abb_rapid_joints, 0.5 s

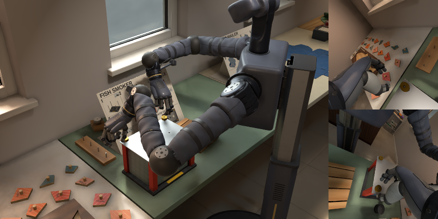R joints 81 19 -82 93 115 -80 -66, 409 35 221, -1 0 -100, -73 68 0, 36, tips 14 21 125, 24 72 125, 6 72 125, -10 40 66, -22 39 60. L joints 56 56 -55 121 39 -104 87, 512 300 212, 1 -1 -100, -78 -63 0, 35, tips 15 -22 124, 24 -72 125, 6 -72 125, -10 -40 66, -22 -39 60. Torso joints 758. Base. Camera -74 1307 1062, 30 -79 -53, -94 -35 -1
T_ROB_R: MoveAbsJ [80.6,19.1,-81.8,92.6,115.1,-79.6,-65.9], vmax, fine, tool0;
T_ROB_R: g_MoveTo 35.8;
T_ROB_R: Set_thumb [14.4,21.4,124.7];
T_ROB_R: Set_index [23.8,72.3,125.5];
T_ROB_R: Set_middle [6.0,72.1,125.1];
T_ROB_R: Set_ring [-9.8,40.2,66.2];
T_ROB_R: Set_little [-21.6,38.7,59.9];
T_ROB_L: MoveAbsJ [55.8,56.2,-54.9,120.5,38.8,-104.1,86.9], vmax, fine, tool0;
T_ROB_L: g_MoveTo 35.2;
T_ROB_L: Set_thumb [14.8,-21.7,124.2];
T_ROB_L: Set_index [23.5,-71.7,125.3];
T_ROB_L: Set_middle [5.8,-72.1,124.9];
T_ROB_L: Set_ring [-9.7,-40.5,65.7];
T_ROB_L: Set_little [-21.6,-39.1,59.7];
Set_torso [758.3];
Set_base [0.0,0.0,0.0];

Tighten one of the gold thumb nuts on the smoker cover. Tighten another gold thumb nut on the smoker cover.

T_ROB_R: MoveAbsJ [79.5,17.5,-82.6,90.9,114.1,-79.6,-68.5], vmax, fine, tool0;
T_ROB_R: g_MoveTo 35.9;
T_ROB_R: Set_thumb [14.5,21.2,124.7];
T_ROB_R: Set_middle [5.9,72.2,125.1];
T_ROB_R: Set_ring [-9.9,40.2,65.9];
T_ROB_R: Set_little [-21.4,38.6,60.0];
T_ROB_L: MoveAbsJ [81.5,47.5,-81.3,115.7,54.1,-115.4,118.5], vmax, fine, tool0;
T_ROB_L: g_MoveTo 35.3;
T_ROB_L: Set_thumb [14.9,-21.6,124.2];
T_ROB_L: Set_index [23.5,-71.8,125.3];
T_ROB_L: Set_middle [5.8,-72.1,124.8];
T_ROB_L: Set_little [-21.6,-39.4,59.3];
Set_base [0.1,0.0,0.0];
